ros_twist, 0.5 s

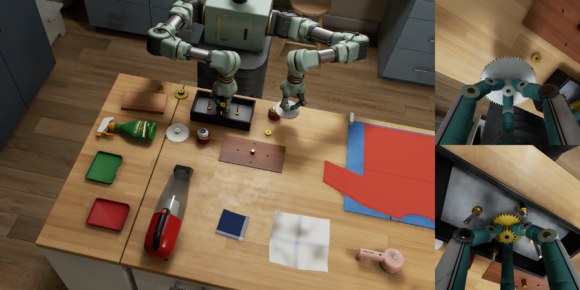R 450 32 59, 2 -1 -100, 1 100 -1, 16, tips 0 -17 145, 14 7 145, -14 8 145. L 449 288 124, 0 0 -100, 87 -50 0, 13, tips 0 15 147, 12 -7 147, -13 -6 146. Base. Camera 1658 226 1439, -59 -10 -80, -22 98 3

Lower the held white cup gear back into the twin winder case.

right_twist: {linear: {x: 0.000, y: 0.000, z: -0.023}, angular: {x: 0.00, y: 0.00, z: 0.00}}
right_gripper: {position: 0.002}
right_thumb: {thumb_x: 0.000, thumb_y: 0.000, thumb_z: 0.000}
right_index: {index_x: 0.000, index_y: 0.000, index_z: 0.000}
right_middle: {middle_x: 0.000, middle_y: 0.000, middle_z: 0.000}
left_twist: {linear: {x: 0.000, y: 0.000, z: 0.000}, angular: {x: 0.00, y: 0.00, z: 0.00}}
left_gripper: {position: 0.000}
left_thumb: {thumb_x: 0.000, thumb_y: 0.000, thumb_z: 0.000}
left_index: {index_x: 0.000, index_y: 0.000, index_z: 0.000}
left_middle: {middle_x: 0.000, middle_y: 0.000, middle_z: 0.000}
cmd_vel: {linear: {x: 0.000, y: 0.000}, angular: {z: 0.000}}
